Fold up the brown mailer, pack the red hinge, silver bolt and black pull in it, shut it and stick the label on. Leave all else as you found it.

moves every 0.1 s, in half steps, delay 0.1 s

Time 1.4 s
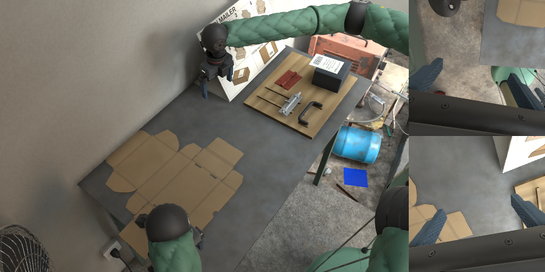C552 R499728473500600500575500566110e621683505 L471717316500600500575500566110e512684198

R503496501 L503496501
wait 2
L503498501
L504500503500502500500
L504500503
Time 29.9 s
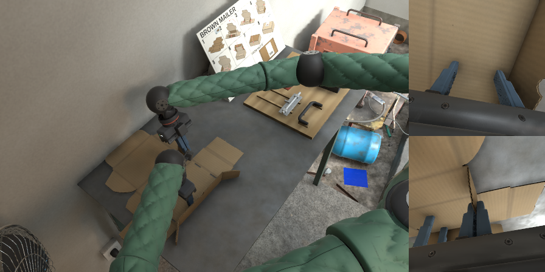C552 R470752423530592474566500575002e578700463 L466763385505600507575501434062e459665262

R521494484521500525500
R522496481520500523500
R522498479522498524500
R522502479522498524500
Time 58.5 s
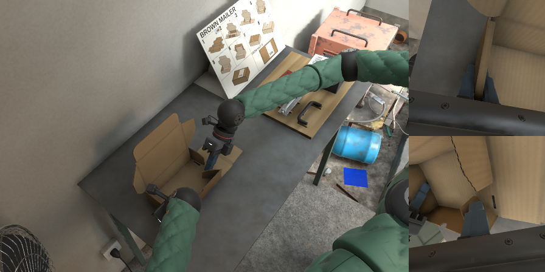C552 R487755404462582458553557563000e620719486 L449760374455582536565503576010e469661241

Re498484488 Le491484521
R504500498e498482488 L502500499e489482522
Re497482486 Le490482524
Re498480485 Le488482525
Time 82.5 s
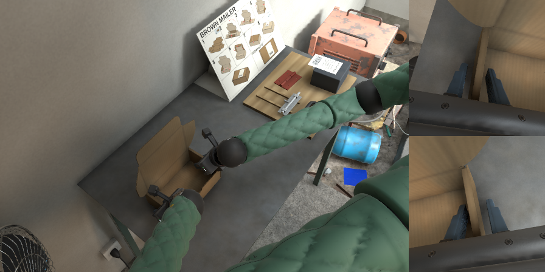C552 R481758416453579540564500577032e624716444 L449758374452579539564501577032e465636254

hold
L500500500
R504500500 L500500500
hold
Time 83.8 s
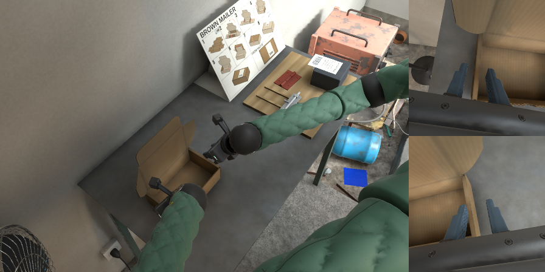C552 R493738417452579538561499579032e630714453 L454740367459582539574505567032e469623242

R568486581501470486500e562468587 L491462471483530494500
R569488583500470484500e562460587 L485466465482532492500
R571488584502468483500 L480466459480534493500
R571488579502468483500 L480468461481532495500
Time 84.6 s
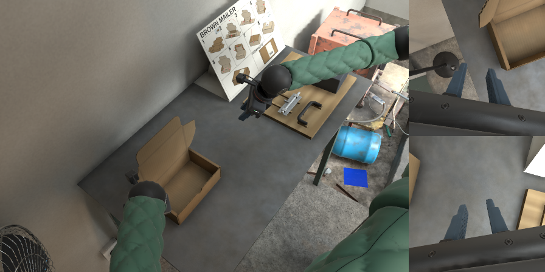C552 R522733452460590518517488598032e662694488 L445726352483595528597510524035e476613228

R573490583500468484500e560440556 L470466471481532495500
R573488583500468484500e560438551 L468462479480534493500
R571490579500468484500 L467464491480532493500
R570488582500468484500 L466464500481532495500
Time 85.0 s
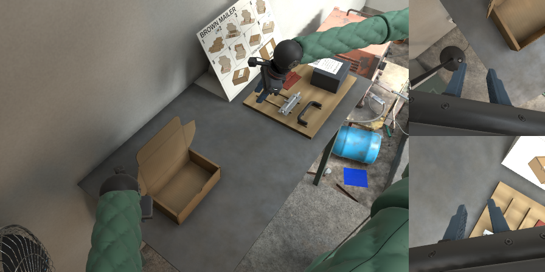C552 R538732470467594510491487599035e677680499 L437719347494598516600506499035e476612228

R572488581502470483500 L465464508481532495500
R573488583502468483500 L465462515481532495500
R573488583500468484500 L466464517481532495500
R573488583500468484500 L470468516484528495500
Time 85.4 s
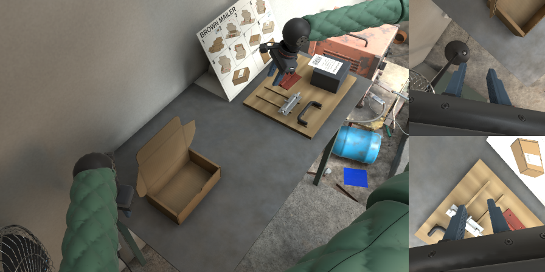C552 R551730485476597504469488594035e687671505 L430713349500600505597501477035e472612234

R576488584502468483500 L482476510489518497500
R574490580502468483500e530452518 L496490502
R571504580500468484500e524460514
R563526568500470484500
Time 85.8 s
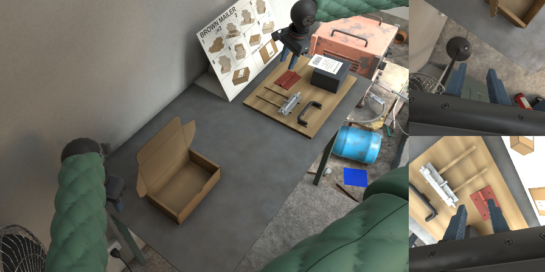C552 R568729505489599500444494583035e700658509 L427709351502600498594497467035e469612240

R543560545502470483500
R520584519502470483500
R505564502501480490500
hold
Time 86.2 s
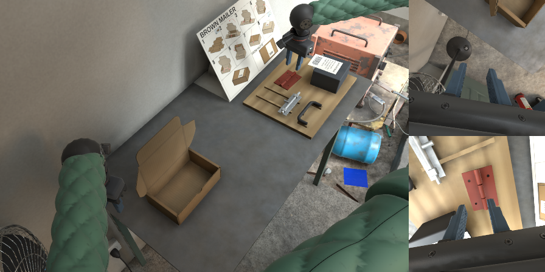C552 R574742511500600499429500570035e699659509 L427710351502600498594497467035e469612240

hold
hold
R504496500
R503498501
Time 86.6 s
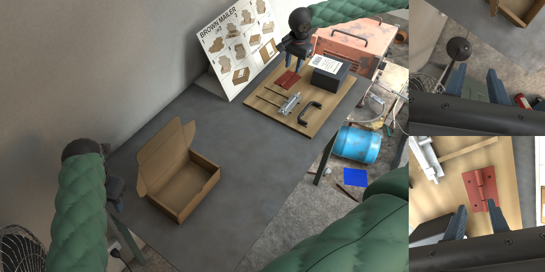C552 R574743511500600500428500570035e698660509 L427710351502600499594497467035e469612240

R501498502 L503496501
L502494499
hold
hold
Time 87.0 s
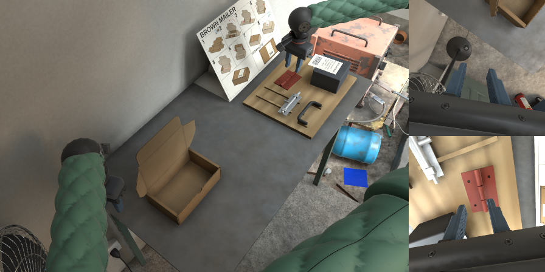C552 R573743511500600500428500570035e698660509 L427709351502600499594497467035e469612240

L504496500
hold
R497522504
R490562510
R488578511500500500493
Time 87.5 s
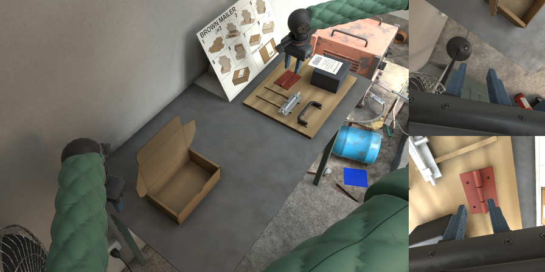C552 R573746512500600500428500570035e697661509 L427709351502600499594497467035e469612240

R495562507
R501534502500500500500
R506520499e483506498
R506510499
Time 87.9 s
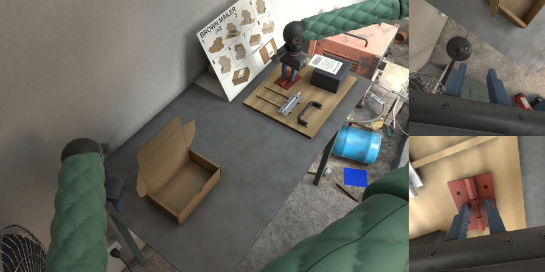C552 R571759513500600499428500570028e693666506 L427709351502600498594497467035e469612240

R504502500
hold
R503502501500500500472
hold
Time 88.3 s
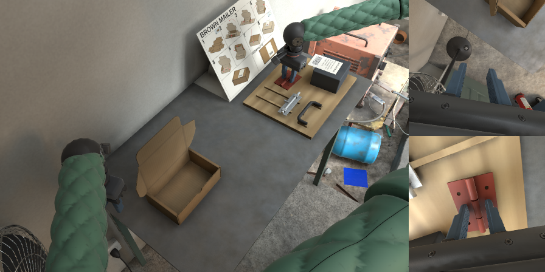C552 R571759513500600500428500570028e693666507 L427709351502600499594497467035e469612240

hold
hold
R504494498
R504456498
R503408501
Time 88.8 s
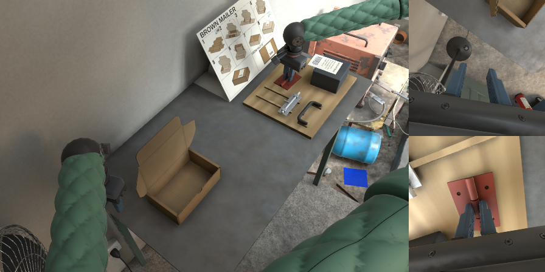C552 R572758513500600500428500570011e693665507 L427709351502600498594497467035e469612240

R501382502
R499382494500502500500
R486402478500512500500
R469428460500524500500e461492508
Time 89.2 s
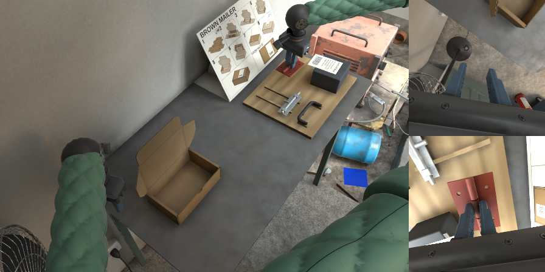C552 R571738513500600500429500570011e696659510 L427709351502600499594497467035e469612239

R453462444500532500500e444512501
R446488436498536501500e435526495
R446500431498538501500e432534489
R449500432500538500500e431534488
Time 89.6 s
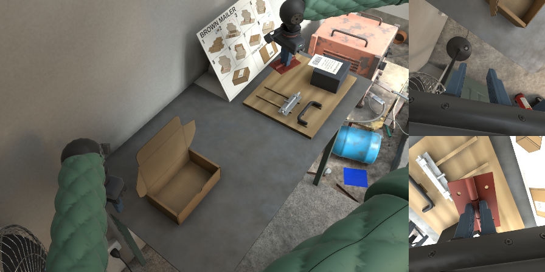C552 R562729502500600500446500584011e688660510 L427709351502600499594497467035e469612240

R450500430500538500500e430536484
R448500431500538500500e428538481
R448500431500538500500e426538477
R445502430501538502500e425538475
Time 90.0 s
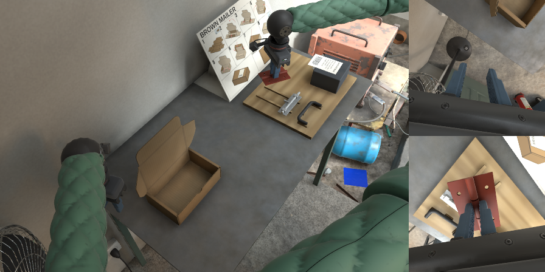C552 R550730487500600500472500596011e675667507 L427709351502600499594497467035e469612239

R447500433501538502500e426536474
R446500431498538501500e424536469
R446500431498538501500e424536466
R447500429500538500500e422536463
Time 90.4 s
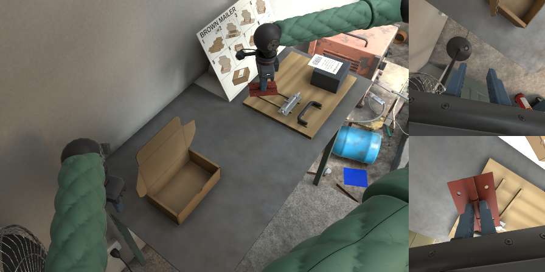C552 R538731473500600500500500600011e661674502 L427709351502600499594497467035e469612240

R448500430501538502500e423534460
R445498430501538502500
R447500433500538500500
R448500431500538500500
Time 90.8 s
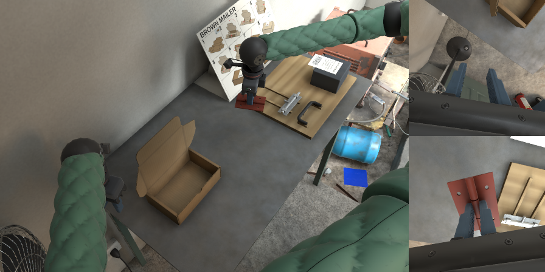C552 R524732456500600500532500595011e643683492 L427709351502600499594497467035e469612240

R446500431501538502500
R446500431499536503500
R443500426498530501500e422522445
R441500423500522500500e416514443
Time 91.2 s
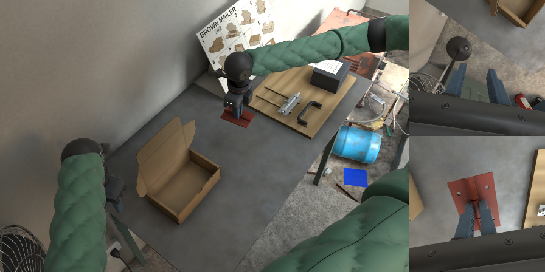C552 R512734441500600500557500582011e629690481 L427709351502600499594497467035e469612240

R436500421501512502500e412508439
R433502416e411502437
R432500414
R431500417500500500500
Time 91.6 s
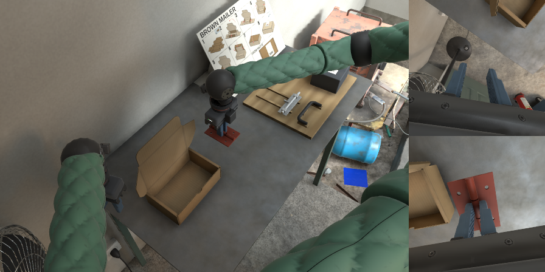C552 R497735423500600500563500578011e612691468 L427709351502600499594497467035e469612240

R432502419
R432506419
R444532435e432494430
R459552459e453500444
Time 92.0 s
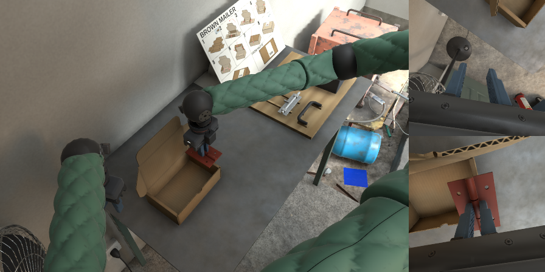C552 R481737406500600500563500578011e597691454 L427709351502600499594497467035e469612240

R480540481e472502461
R498510496e486498483
hold
hold
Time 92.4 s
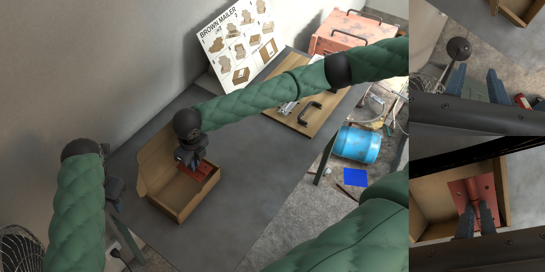C552 R477745402500600500563500578011e595691451 L427709351502600499594497467035e469612240

hold
R502496499
R501496497
R503494496
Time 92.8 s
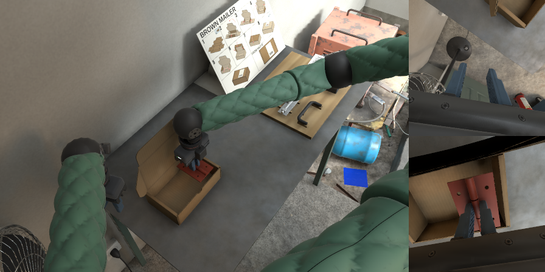C552 R477745402500600500563500578011e595691451 L427709351502600499594497467035e469612240

hold
hold
hold
hold
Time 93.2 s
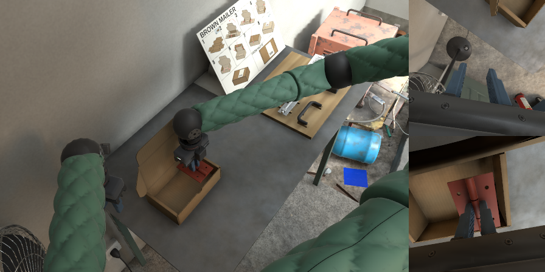C552 R477745402500600500563500578011e595692451 L427709351502600499594497467035e469612240

R501524502
R497552504
R497566504
R497560504
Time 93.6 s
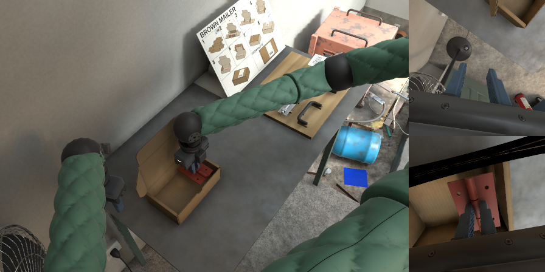C552 R476752403500600500563500578011e595694448 L427709351502600499594497467035e469612240

R499540503
R503522501
R504510500
R504506500500500500510
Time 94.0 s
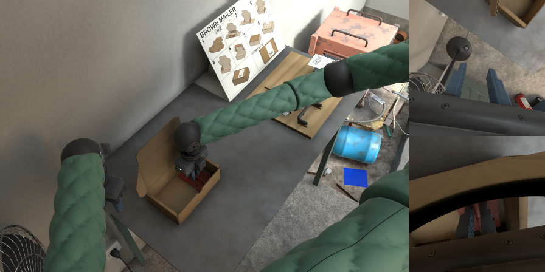C552 R476761403500600500563500578011e596696445 L427709351502600499594497467035e469612240

R502500499
hold
hold
R504492500
